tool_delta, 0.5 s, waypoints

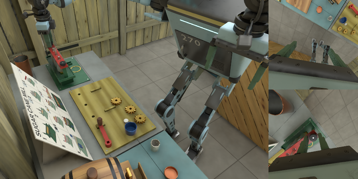R -407 518 904, -1 100 1, -12 -1 99, 34. L 261 326 427, 0 100 0, -73 0 68, 110. Base. Camera 641, 2 67 74, 100 -2 0

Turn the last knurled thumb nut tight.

R501500501500500442466 L500500500
